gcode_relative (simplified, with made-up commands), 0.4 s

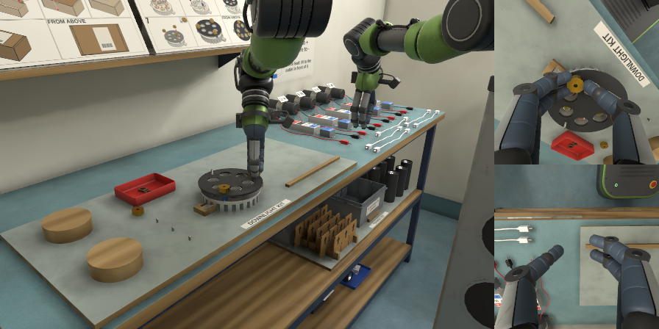R 302 -427 132, -1 0 -100, -8 100 0, 36, tips 0 -27 146, 12 26 147, -12 26 147. L 391 -57 78, 1 -3 -100, -61 80 -3, 15, tips 0 17 145, 12 -15 146, -12 -15 146. Base. Camera -129 582 425, 60 -71 -38, -76 -65 0

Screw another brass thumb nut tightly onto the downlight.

T1 G91 G1 X0.0 Y0.0 Z0.0 A0.0 B0.0 C0.0 S36.5
T2 G91 G1 X2.2 Y0.5 Z0.0 A-0.1 B0.2 C-50.8 S0.4
